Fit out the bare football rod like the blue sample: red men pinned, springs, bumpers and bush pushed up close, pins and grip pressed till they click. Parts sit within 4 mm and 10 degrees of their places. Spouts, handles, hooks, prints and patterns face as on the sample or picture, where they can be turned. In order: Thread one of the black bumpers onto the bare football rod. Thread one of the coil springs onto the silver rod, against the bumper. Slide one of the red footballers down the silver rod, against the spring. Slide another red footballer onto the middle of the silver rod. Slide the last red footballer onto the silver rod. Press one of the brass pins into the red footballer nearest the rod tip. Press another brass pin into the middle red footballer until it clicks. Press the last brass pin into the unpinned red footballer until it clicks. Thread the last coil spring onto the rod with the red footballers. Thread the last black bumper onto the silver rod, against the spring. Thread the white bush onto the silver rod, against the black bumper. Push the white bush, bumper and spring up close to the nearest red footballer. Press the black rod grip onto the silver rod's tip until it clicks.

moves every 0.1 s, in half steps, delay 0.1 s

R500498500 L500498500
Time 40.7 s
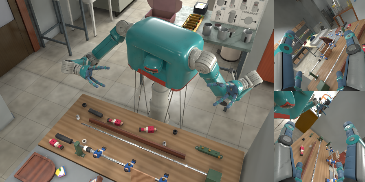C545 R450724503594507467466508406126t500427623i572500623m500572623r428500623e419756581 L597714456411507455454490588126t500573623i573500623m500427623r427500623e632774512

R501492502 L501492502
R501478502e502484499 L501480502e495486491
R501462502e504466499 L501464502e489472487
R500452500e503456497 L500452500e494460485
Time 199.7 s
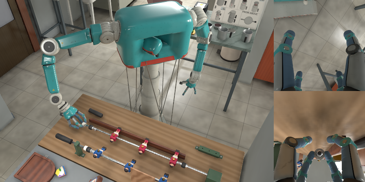C545 R415794474560574470578454542040t500470623i531500623m500523625r477500624e380694531 L603863624490594533419473552126t500573623i573500623m500427623r427500623e618748637

R500498500
hold
Rm500499499r501500499
hold
Rt500499500i501500500m500501500r499500500
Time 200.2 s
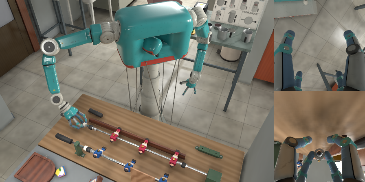C545 R415794474560574470578454542041t500470623i531500623m500525625r476500624e380694531 L603863624490594533419473552126t500573623i573500623m500427623r427500623e618748637

Rt500497500i503500500m500501500r499500500
Rt500496500i504500500m500502500r498500500
Rt500495500i505500500m500504500r497500500
Rt500499500i501500500r497500500
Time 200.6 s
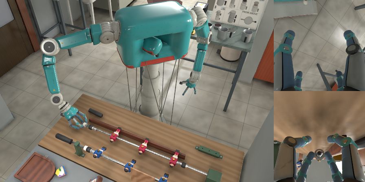C545 R415794474560574470578454542047t500466623i534500623m500527625r473500625e380694531 L603863624490594533419473552126t500573623i573500623m500427623r427500623e618748637

Rt500502500i499500500m500504499r496500499
Rm500507499r493500499
Rt500501500m500505499r495500499
R500498500501500501500m500503499
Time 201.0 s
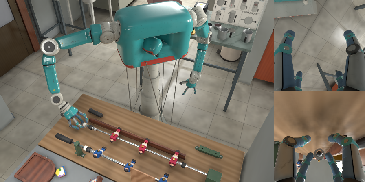C545 R415794474560574470578454542051t500468623i534500623m500533624r468500624e380694531 L603863624490594533419473552126t500573623i573500623m500427623r427500623e618748637

R499496501504500507500
R497496503506500516500
R496494504513500526500
R493492504517500533500
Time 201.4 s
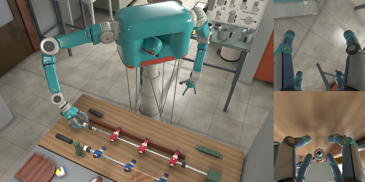C545 R415794475554580473582459540052t500467623i533500623m500533623r467500623e381689527 L603863624490594533419473552126t500573623i573500623m500427623r427500623e618748637

R493492501515500532500
R494494503511500525500
R494496503509502516500
hold
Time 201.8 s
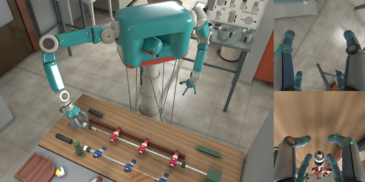C545 R413793475535592482589474536052t500467623i533500623m500533623r467500623e384682521 L603863624490594533419473552126t500573623i573500623m500427623r427500623e618748637

hold
R500498500
hold
Rm500491500r509500500
hold
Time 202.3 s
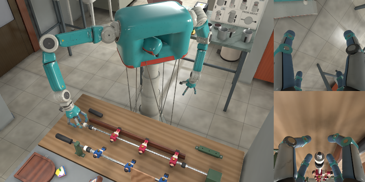C545 R413793475534592482590474536051t500467623i533500623m500532623r468500624e384682521 L603863624490594533419473552126t500573623i573500623m500427623r427500623e618748637

Rm500491500r509500500
Rm500492500r508500500
hold
hold
